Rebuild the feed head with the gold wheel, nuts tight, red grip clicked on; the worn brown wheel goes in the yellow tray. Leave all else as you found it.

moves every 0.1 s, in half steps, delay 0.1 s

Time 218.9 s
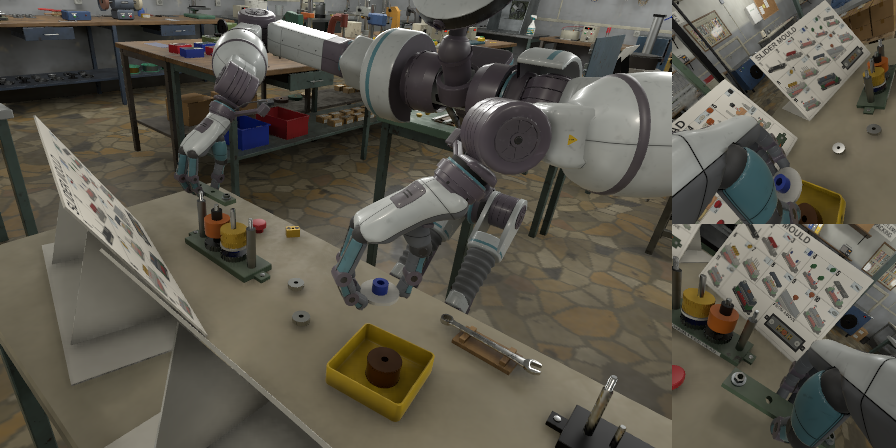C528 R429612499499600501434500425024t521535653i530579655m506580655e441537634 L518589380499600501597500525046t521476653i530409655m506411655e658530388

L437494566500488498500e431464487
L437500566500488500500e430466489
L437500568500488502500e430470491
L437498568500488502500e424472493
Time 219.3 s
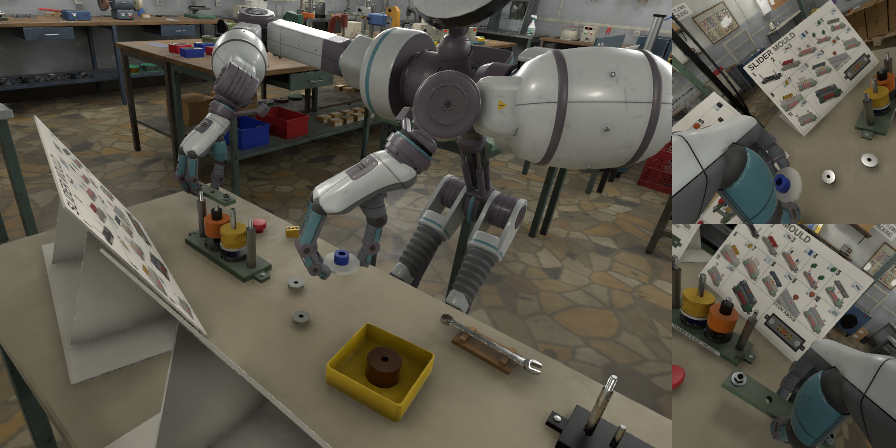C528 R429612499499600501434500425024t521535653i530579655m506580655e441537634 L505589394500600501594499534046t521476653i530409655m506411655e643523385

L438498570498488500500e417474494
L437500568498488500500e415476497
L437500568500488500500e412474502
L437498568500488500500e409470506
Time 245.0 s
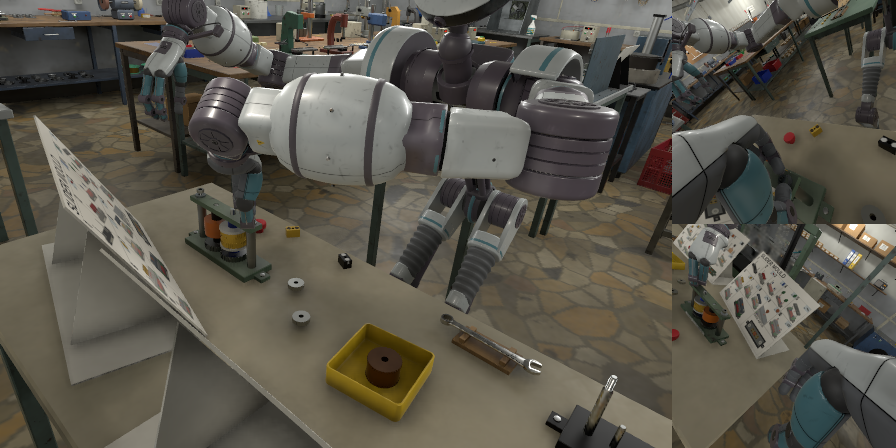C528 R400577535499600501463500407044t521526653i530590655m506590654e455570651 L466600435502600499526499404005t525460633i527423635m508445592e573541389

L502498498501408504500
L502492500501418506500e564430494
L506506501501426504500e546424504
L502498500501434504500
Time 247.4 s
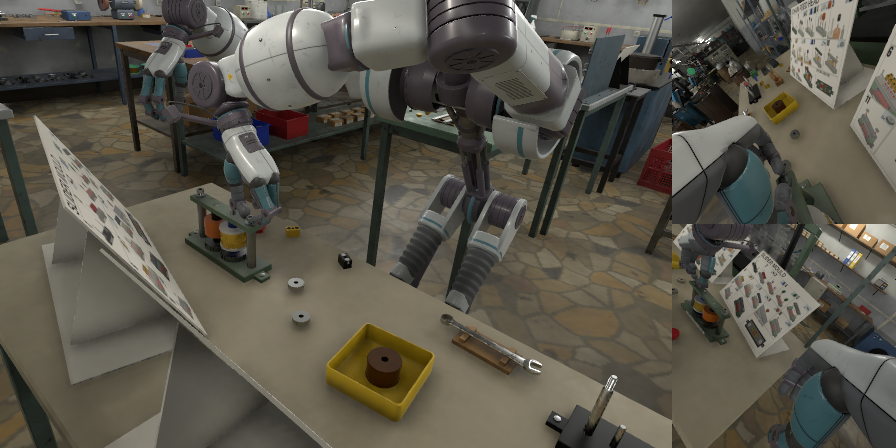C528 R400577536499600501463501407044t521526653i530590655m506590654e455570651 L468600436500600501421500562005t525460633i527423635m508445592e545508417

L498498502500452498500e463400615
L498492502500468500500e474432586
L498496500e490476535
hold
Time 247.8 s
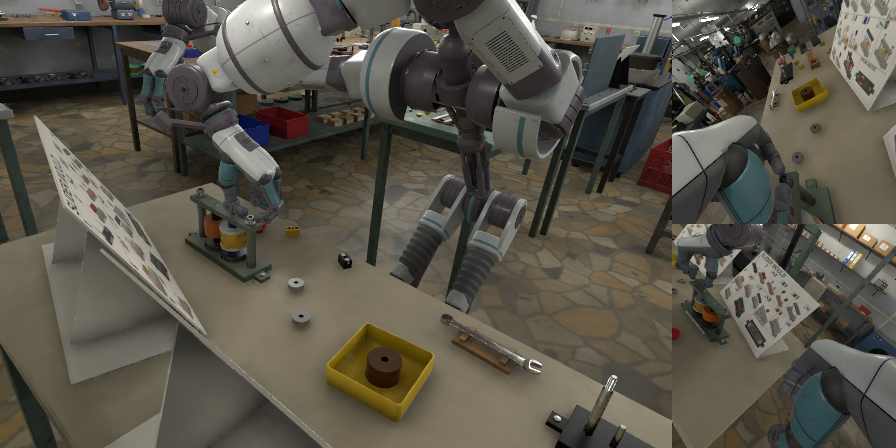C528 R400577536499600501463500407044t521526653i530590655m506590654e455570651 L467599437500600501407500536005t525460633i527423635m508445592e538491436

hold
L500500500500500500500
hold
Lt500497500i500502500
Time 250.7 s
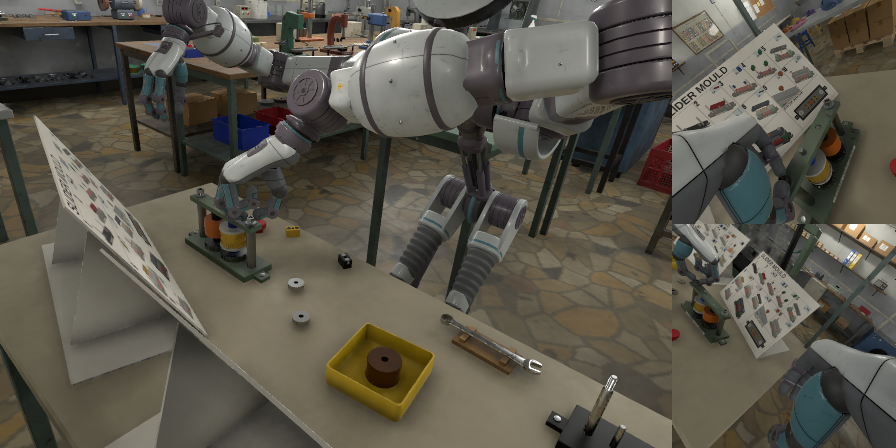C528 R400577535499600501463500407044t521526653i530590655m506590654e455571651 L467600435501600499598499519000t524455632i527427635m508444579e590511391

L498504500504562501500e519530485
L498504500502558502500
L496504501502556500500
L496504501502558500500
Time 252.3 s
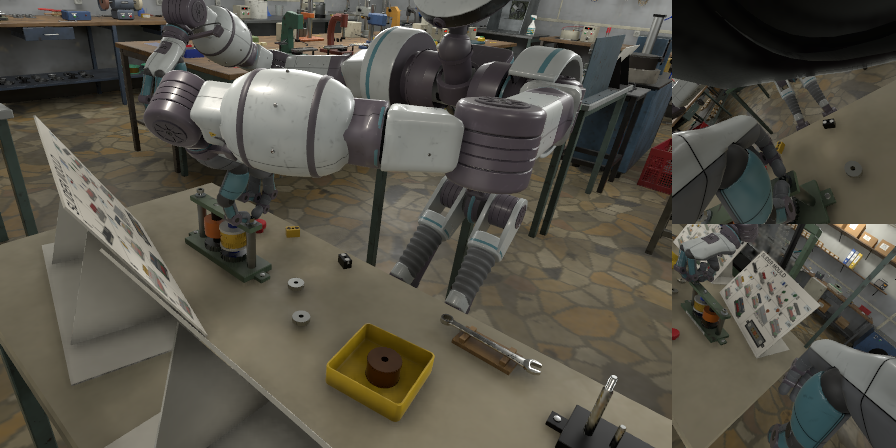C528 R400577536499600501463501407044t521526653i530590655m506590654e455570651 L466600436499600502431501428000t524456632i527428635m508444579e552544401

L500504502497530497500
hold
hold
Lt501496499e502494500
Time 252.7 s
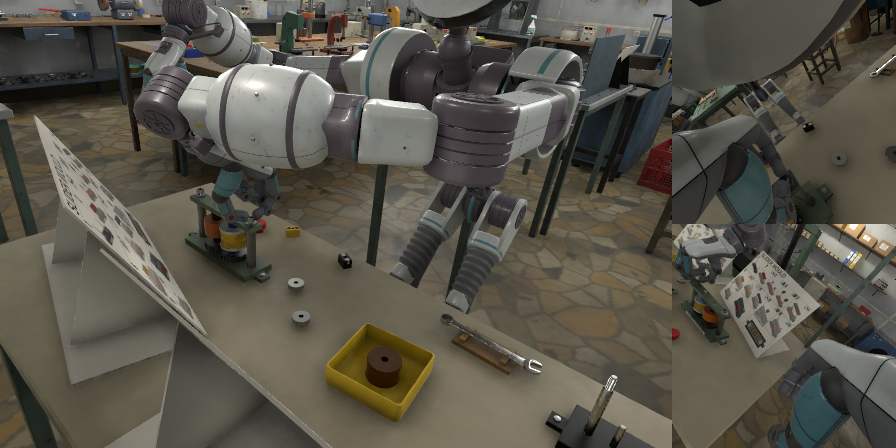C528 R400577536499600501463500407044t521526653i530590655m506590654e455570651 L466600436500600501422501438000t525456632i527428635m508444579e549544403

Lt500499500i500502499e500484502
Lt500501500i500499500
hold
Lt500502500
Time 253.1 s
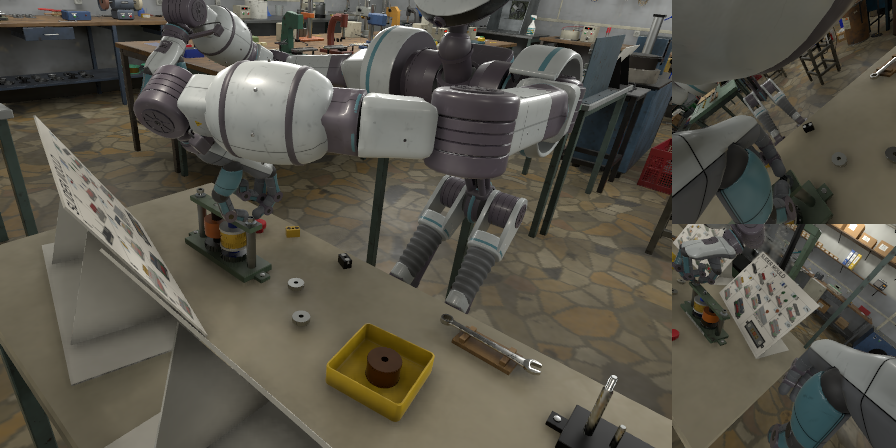C528 R400577536499600501463500407044t521526653i530590655m506590654e455570652 L467600436501600500422501438001t524457632i527427635m508444579e549542404

L500500500i500498500
Lt500502500i499497500e500490500
Lt500503500
L500498500500494500500t500502500i500499500
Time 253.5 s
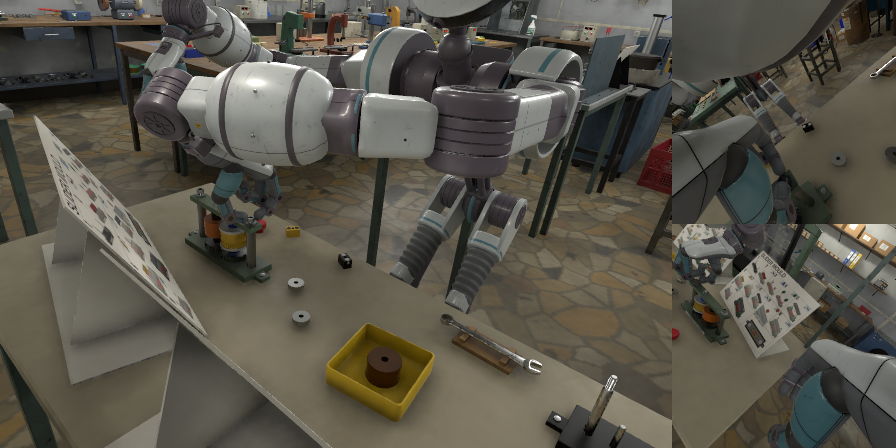C528 R400577536499600501463500407044t521526653i530590655m506590654e455570651 L467600436501600500422501438004t524458632i527425635m508444579e549542403

L498498498500460500500m500501503e525490484
L499502496500418500500i500499500m500501508
L501500494500396502500t500500501m500502509
L501500494502390502500m500501509e600504442
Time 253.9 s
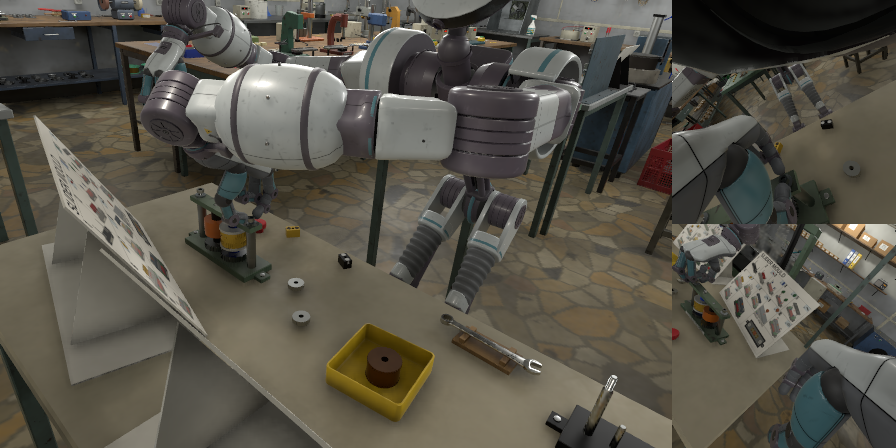C528 R400577536499600501463500407044t521526653i530590655m506590654e455571651 L466600436501600499461500408005t524460632i527423635m508446586e558541397

L501498494502390502500m500500506
L501498496500390502500e612478452
L502500498501394504500m500499502e606466460
L502496498501400506500
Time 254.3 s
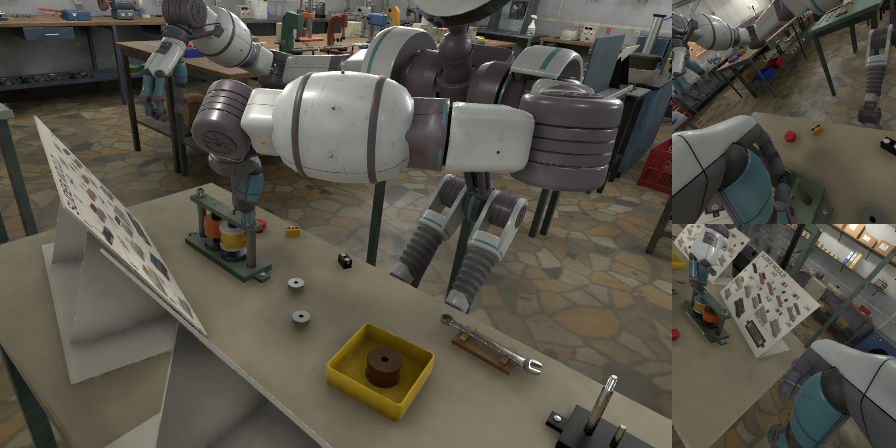C528 R400577535499600501463500407044t521526653i530590655m506590654e455570652 L466600435502600499529498404005t524460633i527423635m508446592e574539389

L506502499503410503500e580446484
L502494498501420506500
L504498499501426504500e541410511
L504502501501434504500
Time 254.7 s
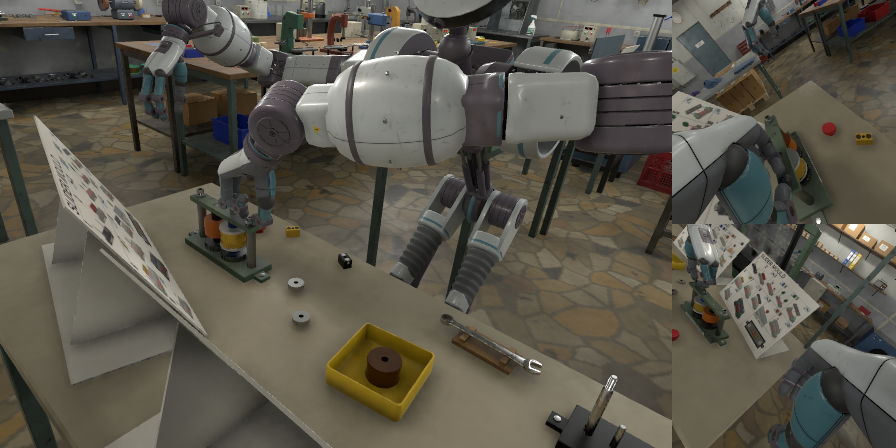C528 R400577535499600501463500407044t521526653i530590655m506590654e455570651 L466600434502600500581499441005t524460633i527423635m508445593e590526386

L502498502500442502500e509398533
L502500502500446502500
L502498500498448502500e489408543
L502500500498450500500e492450527
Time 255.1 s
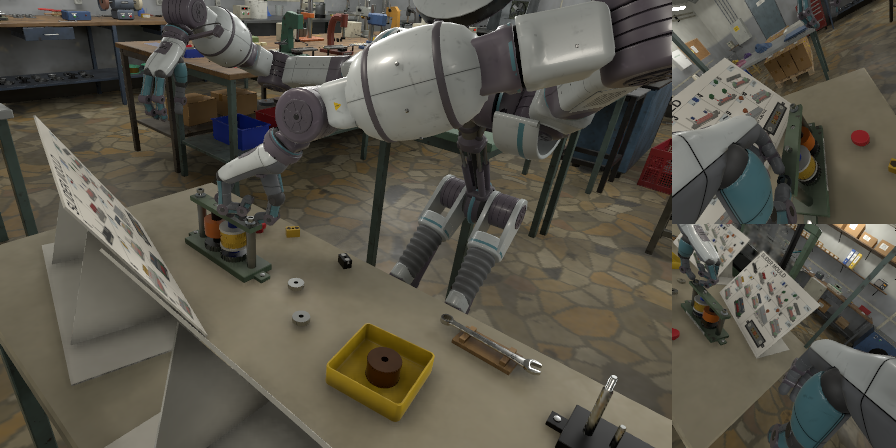C528 R400577536499600501463500407044t521526653i530590655m506590654e455570651 L467600434501600501599499485005t524460633i527423635m508445593e591501395

L502500500498450500500e495496503
L502502500498442500500e496534484
L500498500498434500500e486560476
L500500500498426500500e470552486
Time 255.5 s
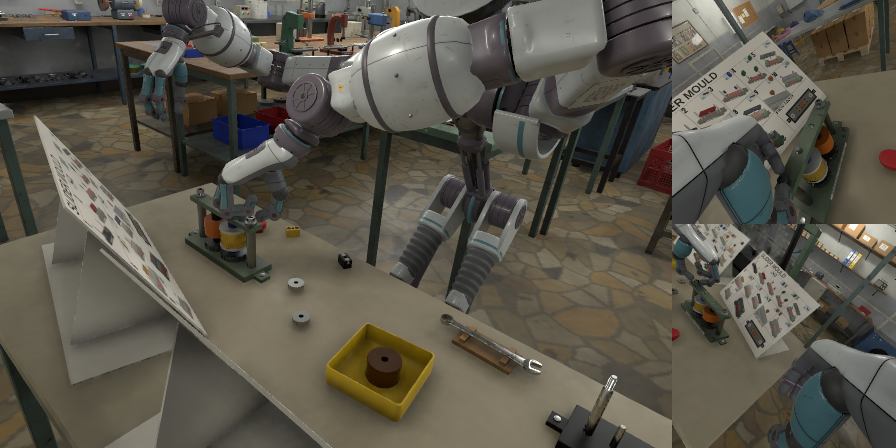C528 R400577536499600501463500407044t521526653i530590655m506590654e455570651 L468600435501600502598499520005t524460633i527423635m508445593e591502394

L500498500496414501500
L501500504496404499500e420482535
L500500508496396499500e399472552
L499500506496392499500e391478560
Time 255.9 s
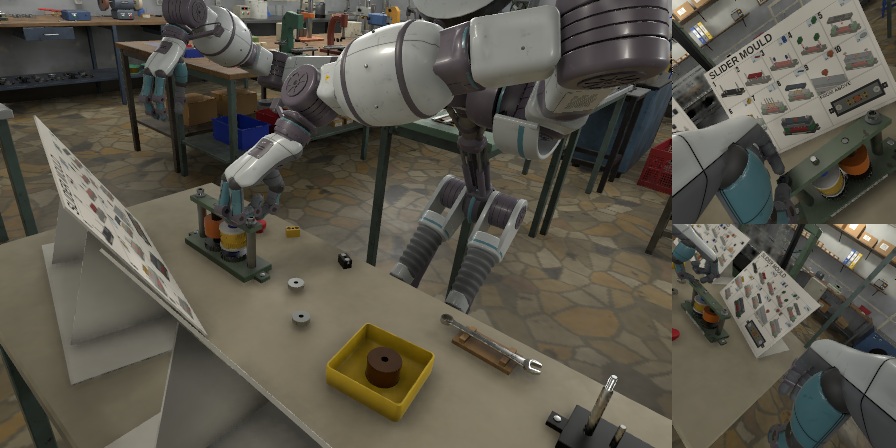C528 R400577536499600501463500407044t521526653i530590655m506590654e455570651 L468600435500600502558498582005t524460633i527423635m508445593e576506398

L501500504497390497500e393488561
L501500504497390497500
L499500504497390497500e404512557
L499500506497390495500e413504561
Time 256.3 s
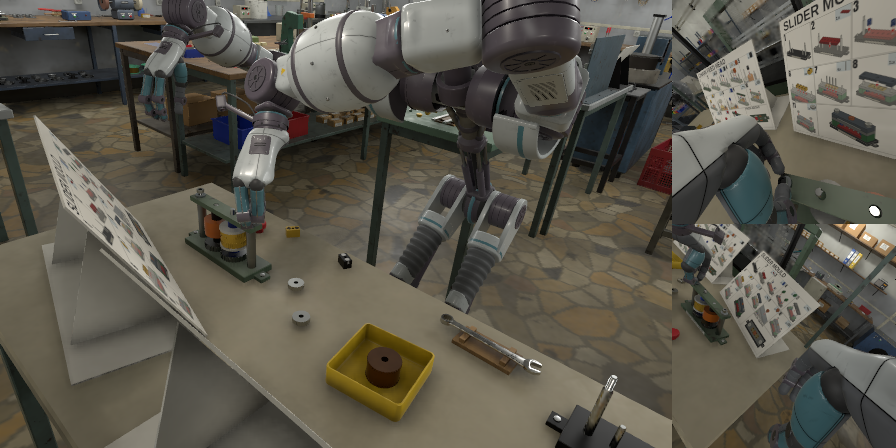C528 R400577535499600501463501407044t521526653i530590655m506590654e455570651 L468600435499600502481498598005t524460633i527423635m508445593e556506409

L497500505499390494500e424510554
L497498505499394496500e437510547
L497500503499414496500e452484552
L499500504499438496500e459434581
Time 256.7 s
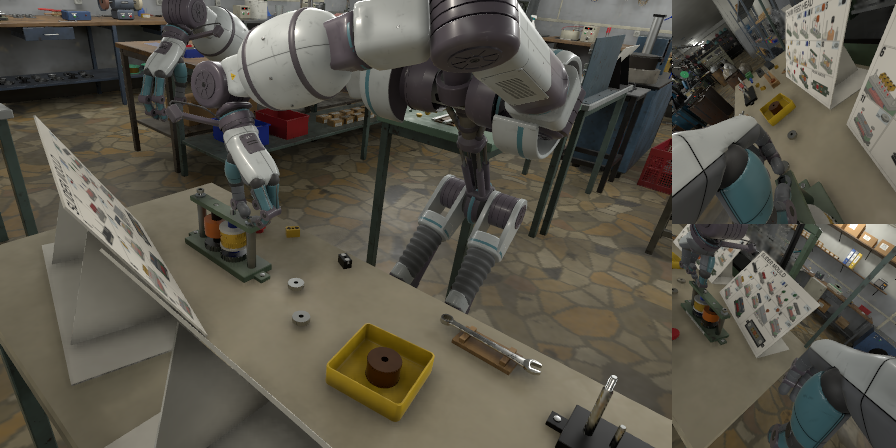C528 R400577536499600501463500407044t521526653i530590655m506590654e455570651 L468600436499600501423499564005t524460633i527423635m508445593e546507416

L499498504499452496500e460404612
L498494502500464498500e471422597
L498494500500482500500
hold
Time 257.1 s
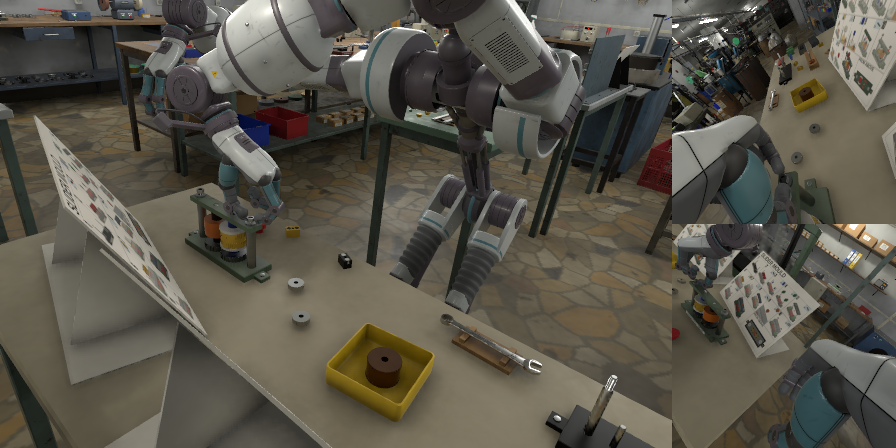C528 R400577536499600501463500407044t521526653i530590655m506590654e455570651 L467600437500600500407500536005t524460633i527423635m508445593e538491436

hold
hold
hold
hold
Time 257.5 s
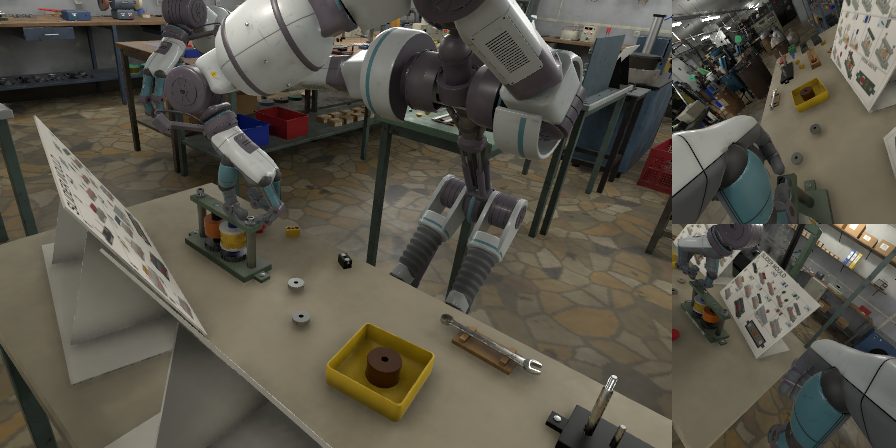C528 R400577535499600501463500407044t521526653i530590655m506590654e455570651 L468600436500600501407500536005t524460633i527423635m508445593e538492436

L499500504
hold
hold
hold
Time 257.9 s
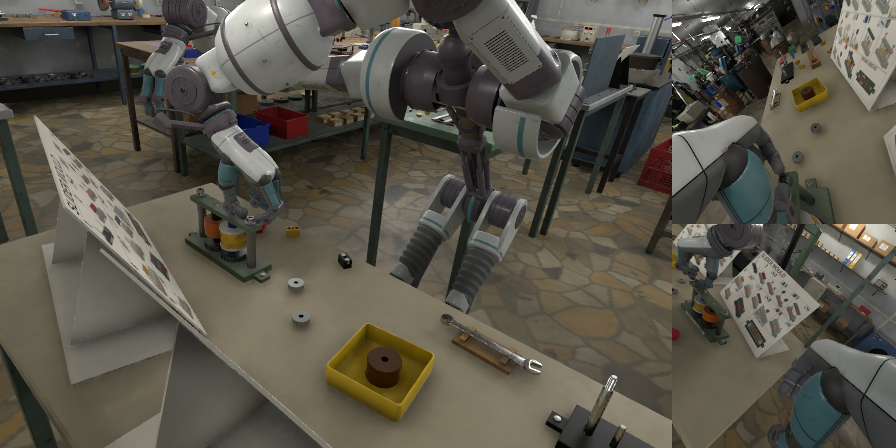C528 R400577536499600501463500407044t521526653i530590655m506590654e455570651 L467600437500600501407500536005t524460633i527423635m508445593e538492436

hold
Lt500498500i500501500
Lt500495500i500504501
hold
Lt500496500i501505500
Lt500502500i500501499
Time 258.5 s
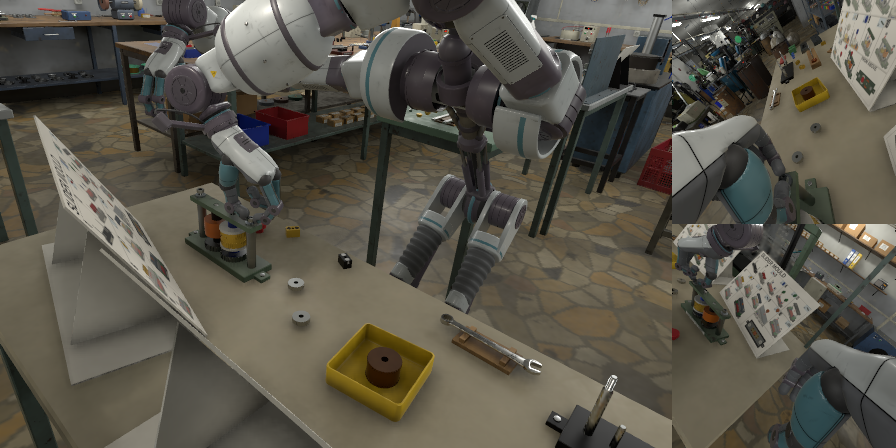C528 R400577536499600501463500407044t521526653i530590655m506590654e455570651 L467600437500600501407500536000t524456634i527426636m508445593e538492436

Lt500500499i500503498m500500499
Lt501497497i501505497m500501496
Lt500495497i501506497
Lm500500496
Lt500496499i501506498m500500496
L498500500500506500500m500500496
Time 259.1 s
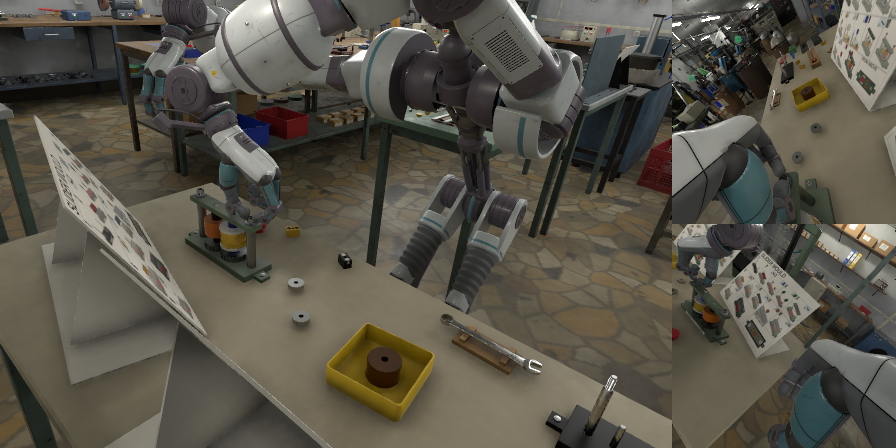C528 R400577536499600501463500407044t521526653i530590655m506590654e455570651 L467600437500600501407500536000t524455632i527427635m508446588e538492436

L500500500500540500500m500500496e518516463
L502502500500578500500i501506497m500500496e538538424
L501504496502602500500m500500496e552538414
L501504496500610502500m500500496e562538412
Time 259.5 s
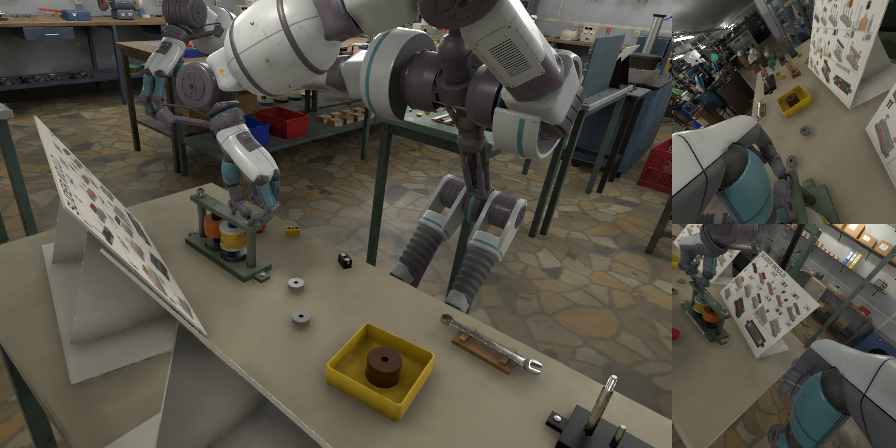C528 R400577536499600501463500407044t521526653i530590655m506590654e455570651 L468599437501600501421500561000t524455632i527427636m509446583e542495428

L500504498500614502500m500499497e572538412
L497504497500614502500e584542409
L497504497500614502500
L498504498500614502500
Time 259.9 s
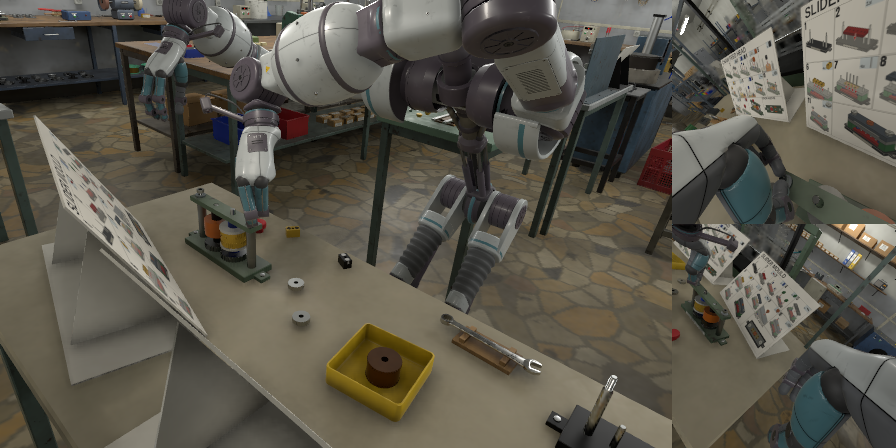C528 R400577536499600501463500407044t521526653i530590655m506590654e455571651 L468600436501600501491499600000t523455632i527427635m509445579e557503410

L496504499500614502500e605514437
L496504499502612502500e608520441
L498504500502606502500
L498504500503598503500e588536453
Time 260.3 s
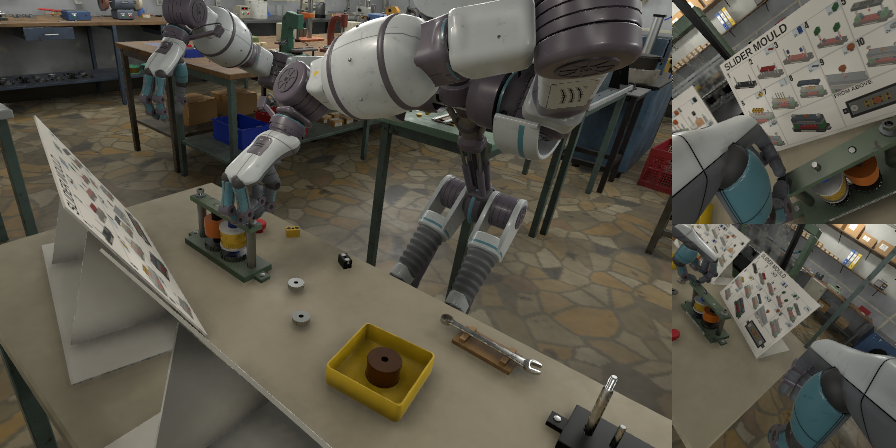C528 R400577536499600501463500407044t521526653i530590655m506590654e455571651 L468600435502600500574498567000t523456632i527427635m509445579e582508395

L498504500503588503500
L498504500502578502500e548524477
L498504500502570502500
L496504501502564502500
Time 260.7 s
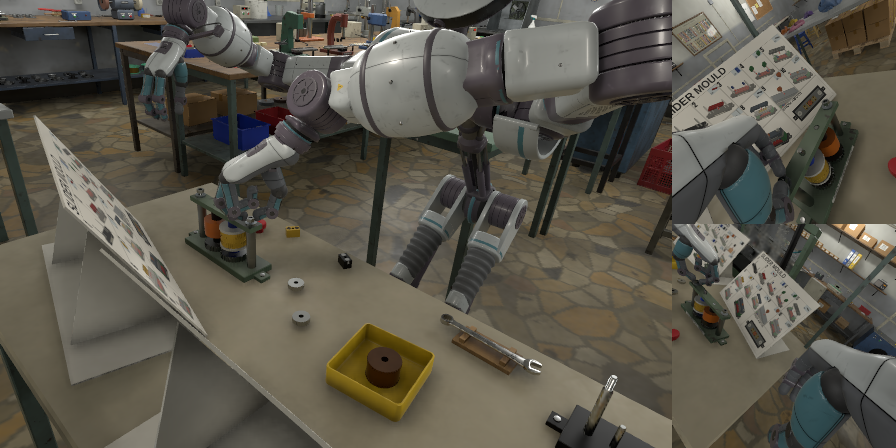C528 R400577535499600501463500407044t521526653i530590655m506590654e455570651 L467600435501600500598499518000t523456633i527428635m509445579e591511390

L498504500502560502500
L498504500502556502500
L498504500502558500500t503494498m500499499
L498504500502560500500
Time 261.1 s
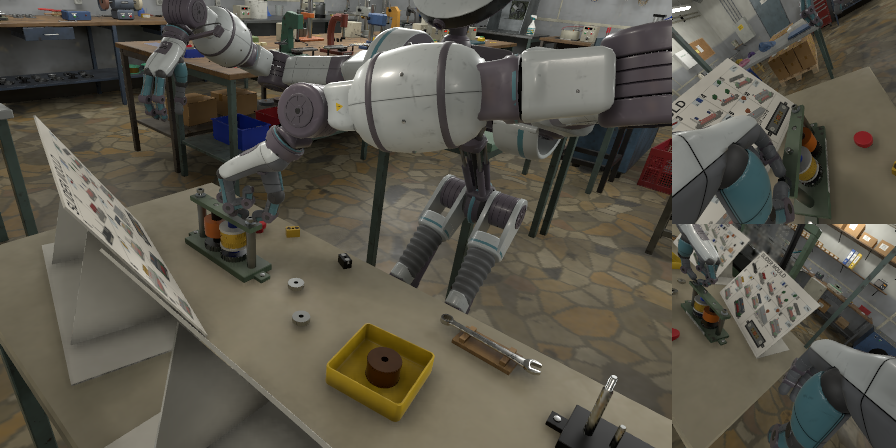C528 R400577536499600501463500407044t521526653i530590655m506590654e455570651 L467600435500600500595500469000t523457633i527429635m509445579e594523386

L496506501502566500500e477578489
L497506503502572500500
L497506503502580498500e444572505
L497506503502590498500e427560514
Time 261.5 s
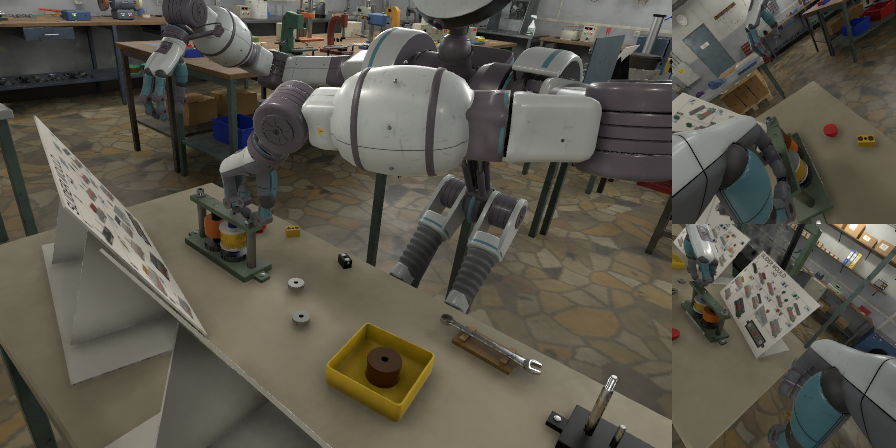C528 R400577536499600501463500407044t521526653i530590655m506590654e455570651 L466600435500600500573500432000t524457633i527429635m509444578e590535384

L497506505502600498500
L497506505502608498500e396536538
L497506505500612498500
L499506506500614498500e388498556
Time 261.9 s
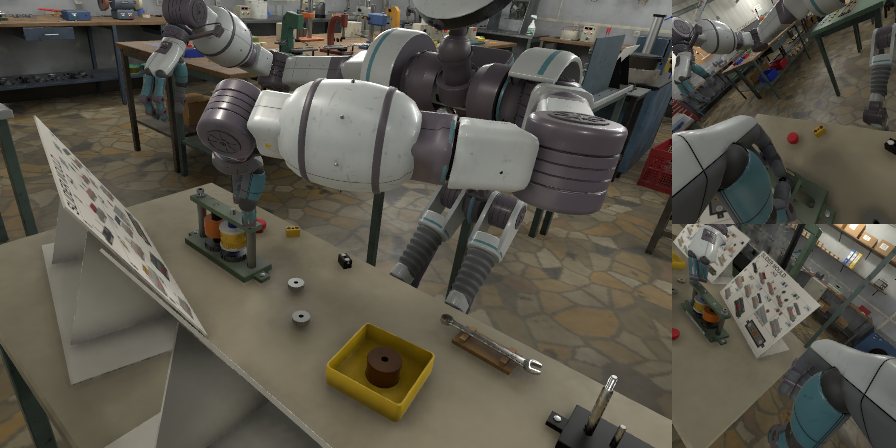C528 R400577535499600501463500407044t521526653i530590655m506590654e455570651 L466600436499600501511501401000t525457633i527429634m509444578e573545389

L499506506499614496500e397484560
L499506506497614497500e404482563
L499506504497584497500
L498506502497540497500
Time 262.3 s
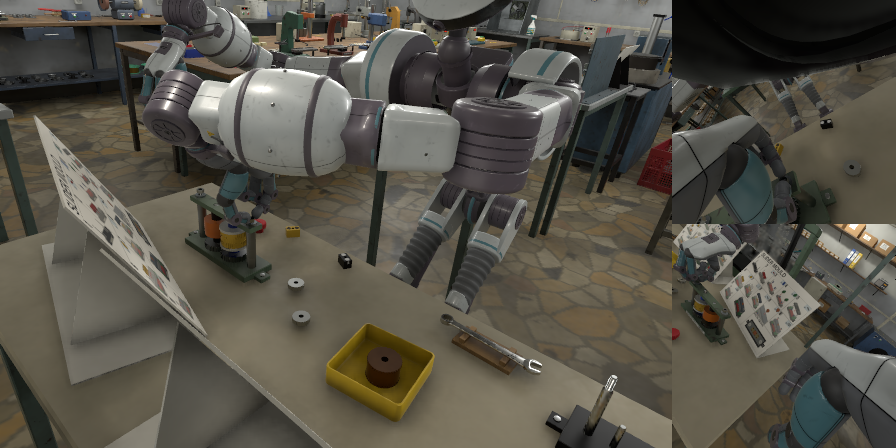C528 R400577536499600501463501407044t521526653i530590655m506590654e455570651 L466600436499600502434501425000t525457633i527429634m509444578e553544400

hold
hold
Li501504499
L502506500t500498499i500502500e500490500
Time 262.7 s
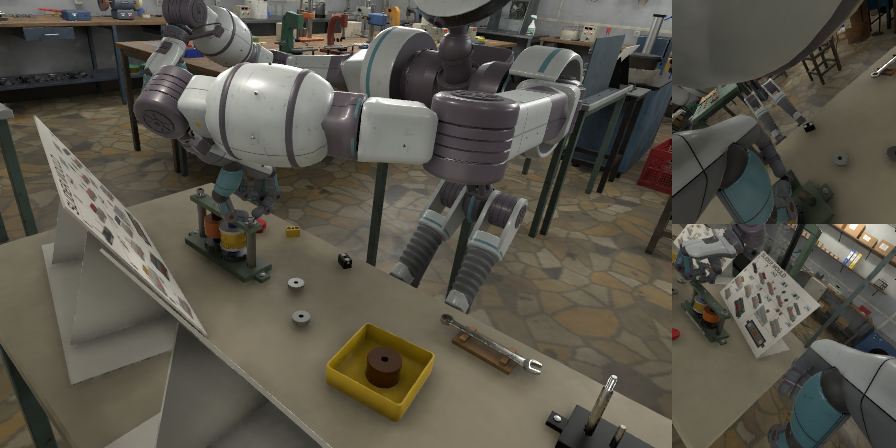C528 R400577536499600501463500407044t521526653i530590655m506590654e455570652 L466599437500600501422501438000t526456633i527429634m509444578e548544403

L502504500500492500500t500501500i500501500e505478497
L500504498500456500500i500499500e530478481
L499504496500414500500t500501500i500498500
L501502494500394500500t500501500
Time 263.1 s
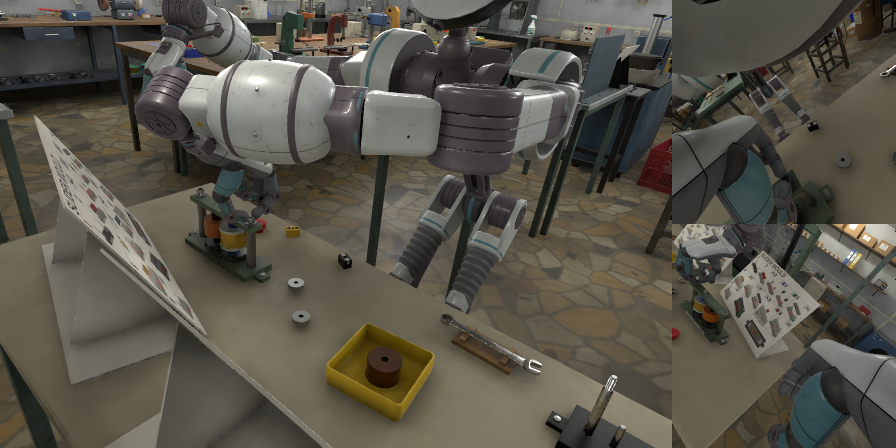C528 R400577536499600501463500407044t521526653i530590655m506590654e454571651 L466600437501600500437500422001t526457633i527429634m509444578e554540400

L502500491502390502500t500502500i499498500e600504442
L503500493502388502500t501502500i500498500e609488447
Re500498498 L503500495502390502500t501502500i500498500
L503502497501396504500t500501500i500498500m500501503e604468460
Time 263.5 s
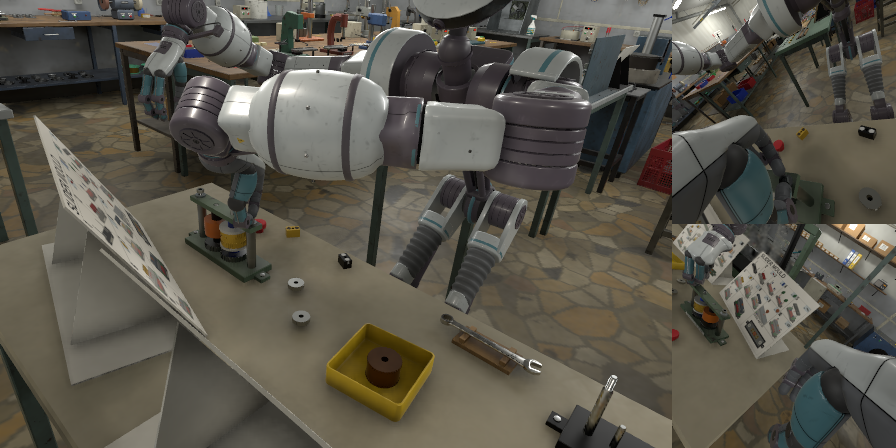C528 R400576535499600501463500407044t521526653i530590655m506590654e455570651 L466600435502600499513499401004t526460633i527426634m509444578e574538389

L503504497501400504500t499500500m500502508
L502494498501410506500m500502509e577430489
L504498499503420505500t499500500m500500508
L504498499501426504500i499499500m500500505
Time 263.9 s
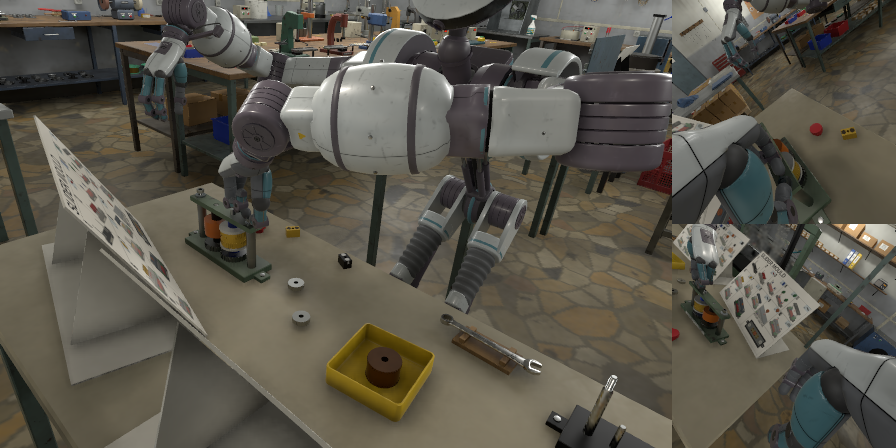C528 R400577535499600501463500407044t521526653i530590655m506590654e454571651 L466600435502600500568498427005t525460633i527424634m509446585e587529386

L504498499500434502500m500500503e522402524
L502500500500442502500i500499501m500500503
L502500500498446502500e494390546
L504502499498450502500e489412543
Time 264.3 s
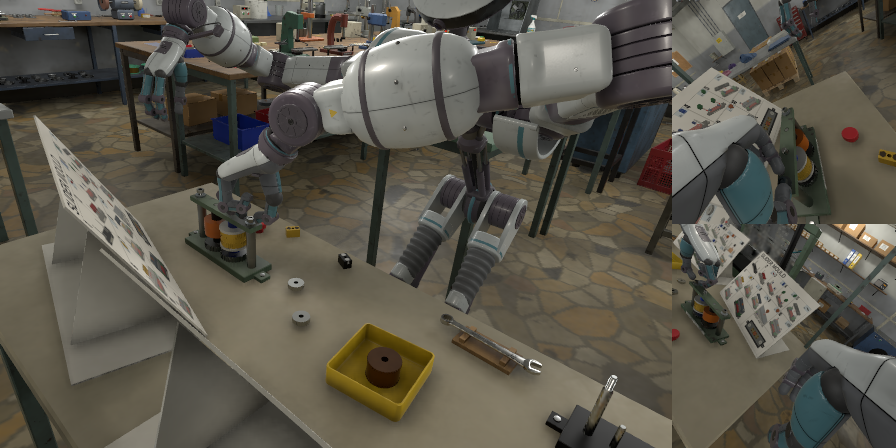C528 R400577536499600501463500407044t521526653i530590655m506590654e455571651 L467600435501600501596499472005t525460633i526423635m509446591e591504393

L502498500498452500500m500500501e493454524
L502500500498450500500e498504498
L502500500498442500500e496538482
L502502500498434500500e488562474
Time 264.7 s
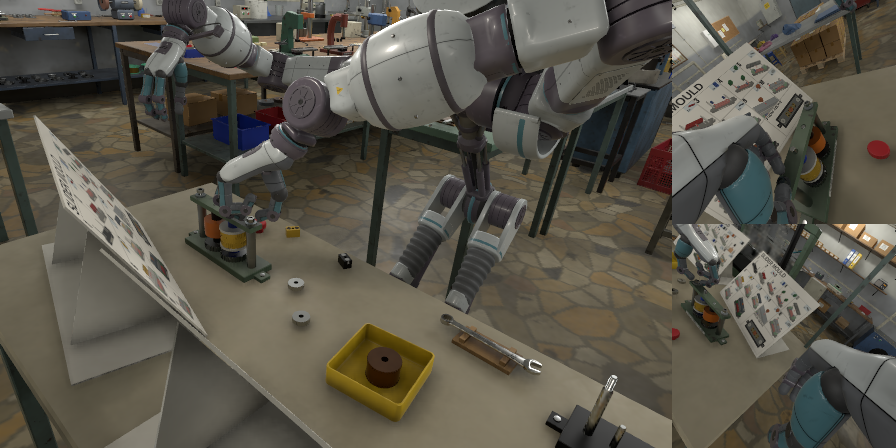C528 R400577536499600501463500407044t521526653i530590655m506590654e455571651 L467600435501600501600499504006t525460633i527423635m509446592e590500396

L502500500498424500500e469546489
L500498500498414500500
L501498504496404501500e419478539
L499500506496396499500e399470554
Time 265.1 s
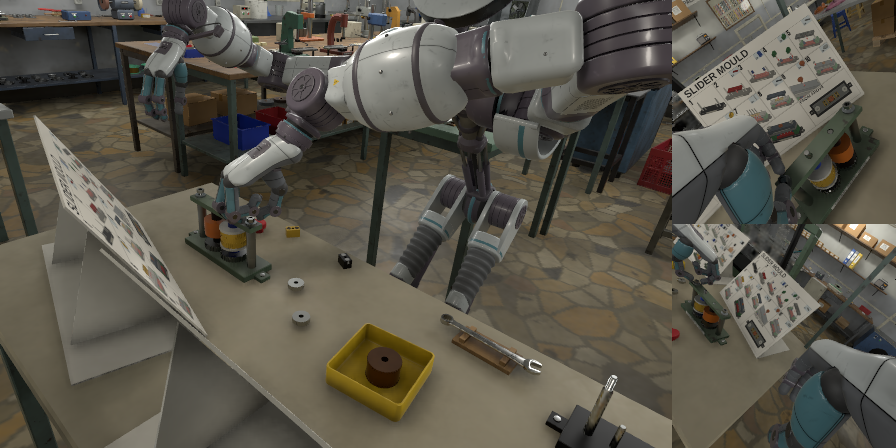C528 R400577535499600501463501407044t521526653i530590655m506590654e455571651 L468600435500600502578498562006t525460633i527423635m509446592e580507396

L501500504497392497500e391478562
L501500504497390497500e391488564
L501500504497390497500
L499500504497390497500e405510559
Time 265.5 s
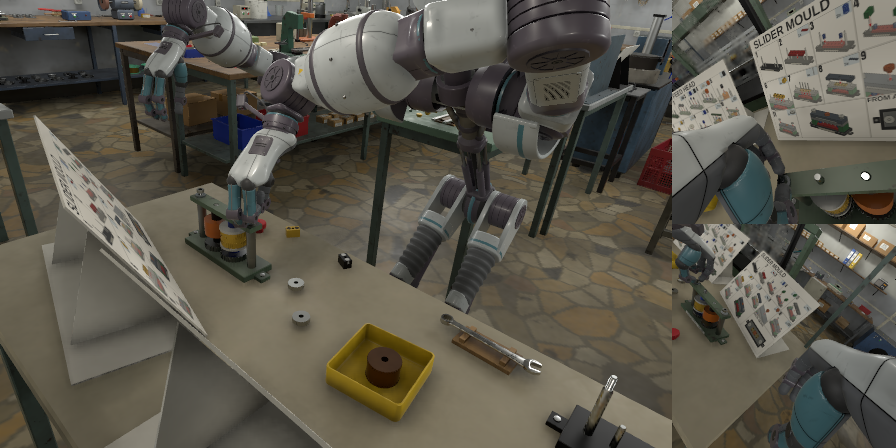C528 R400577536499600501463501407044t521526653i530590655m506590654e455571651 L468600436499600503520498598006t525460633i527423635m509446593e565504404

L499502504497390495500e412504563
L497500505497390495500e426510554
L497498505499394496500e441518540
L499500504501416496500e456494543
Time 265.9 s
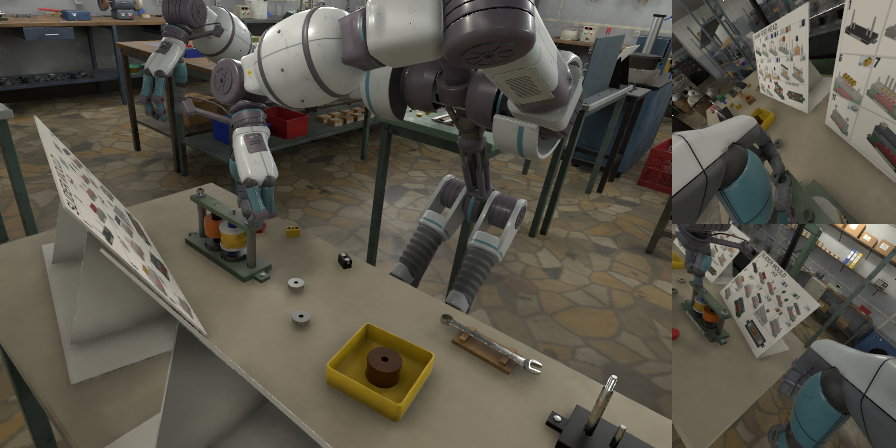C528 R400577536499600501463501407044t521526653i530590655m506590654e454571651 L468600436499600501443499582006t525460633i527423635m509446593e548506415

L500502502501440496500e462436578
L500498502499454496500e462402611
L498494502500464498500e469422599
L496494501500480500500
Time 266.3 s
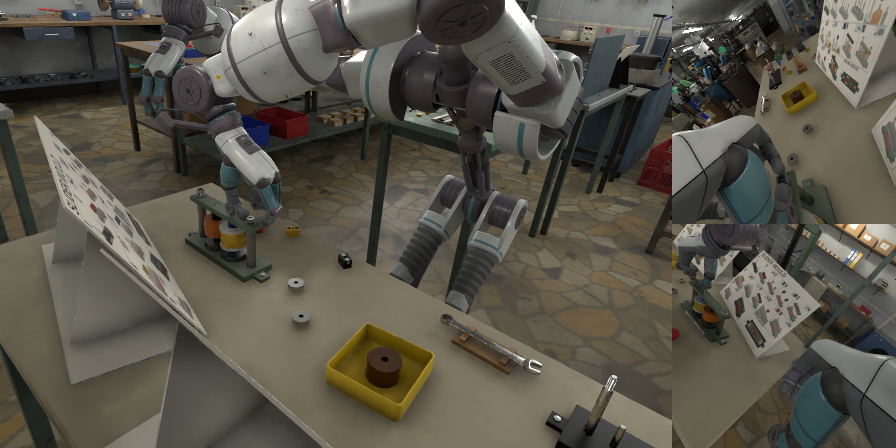C528 R400577535499600501463501407044t521526653i530590655m506590654e454571651 L468601437501600501410500544005t525460633i527423635m509446593e540496430

hold
hold
hold
hold
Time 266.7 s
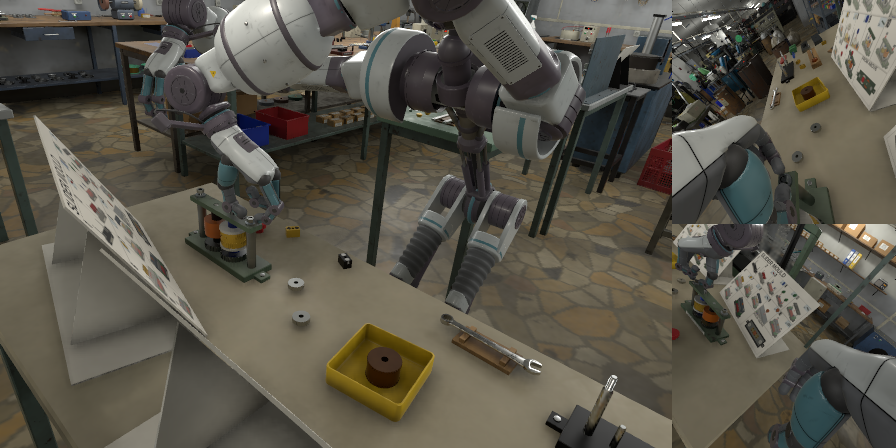C528 R400577535499600501463500407044t521526653i530590655m506590654e455571651 L467600436500600501407500536005t525460633i527423635m509446593e538492436

Lt500499500i500502500
L500500502t499496500i500505500
Li500505500
Lt500496501i501505500
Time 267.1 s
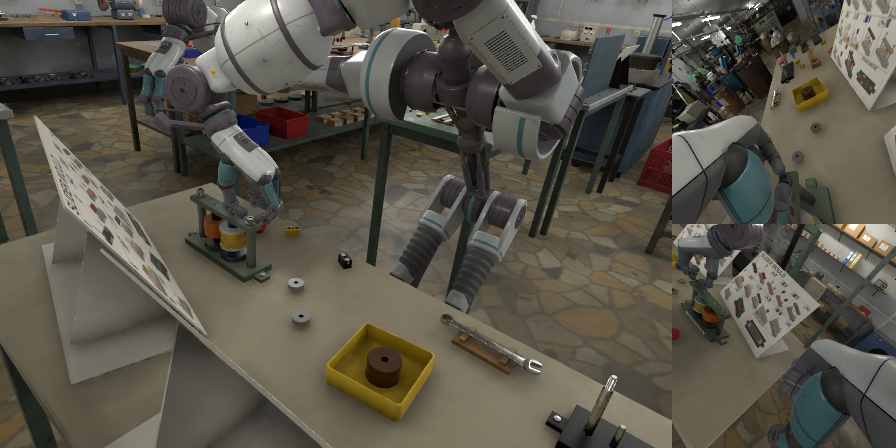C528 R400577536499600501463500407044t521526653i530590655m506590654e455571651 L467600437500600501407500536002t524458633i527426636m509446593e538492436

Lt500497500i500499499
Lt500502500i500501499
Lt500500498i500503498m500500499
Lt501499499i501505499m500500497
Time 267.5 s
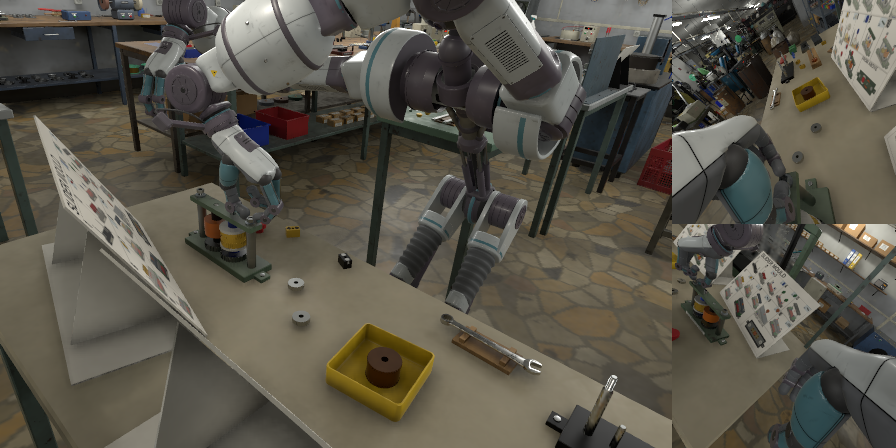C528 R400577536499600501463500407044t521526653i530590655m506590654e455571651 L467600437500600501407500536000t524457633i527427635m509446593e538492436

Lt501498499m500501496
L498500500m500500496
Lm500500496
hold
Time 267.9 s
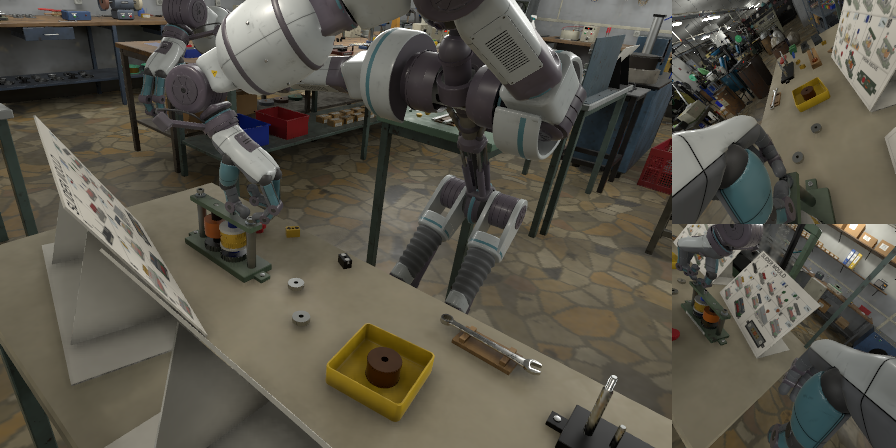C528 R400577536499600501463500407044t521526653i530590655m506590654e455571651 L468599437500600501407500536000t524456632i527428635m509446589e538492436

L498502500500506500500m500499498
L500504500500538500500e515514468
L502504498500576500500e535536427
L501504496500600500500e552546406
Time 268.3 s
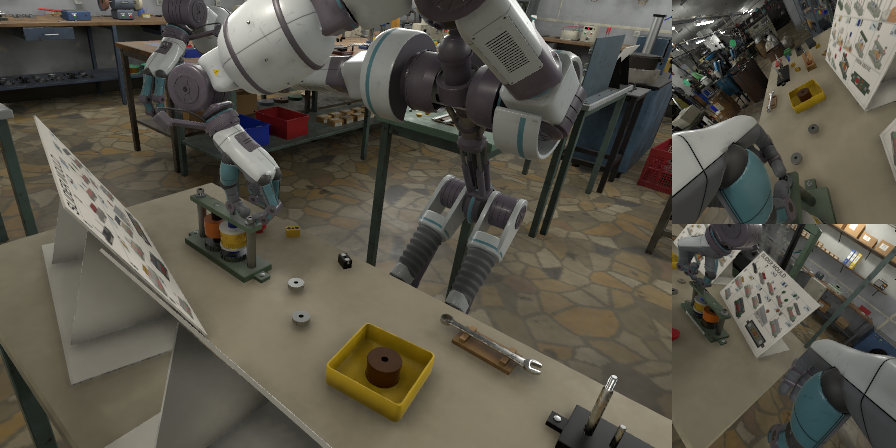C528 R400577536499600501463500407044t521526653i530590655m506590654e455571651 L468600437501600501415500553000t525456632i527428636m509445585e542494429

L499506496500610502500e560540412
L498506498500612502500e569534417
L498504498500614502500e580540412
L498504498500614502500t500498500m500500499
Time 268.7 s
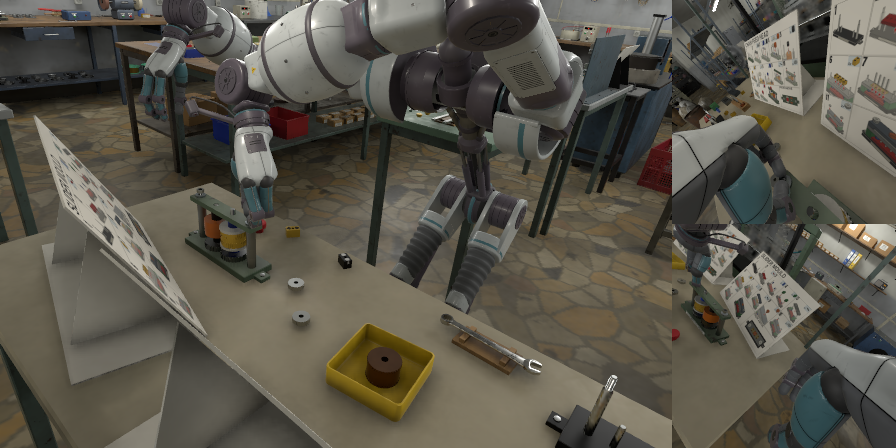C528 R400577535499600501463500407044t521526653i530590655m506590654e455571651 L468600436501600501479500598000t524456632i527428636m509445585e556502411

L500504498500614502500i500505498m500500498
L500502500502614502500t501497499e608514434
L500502500502614502500i501506497m500500497e608520441
L498502500502608502500t501496498m500500497
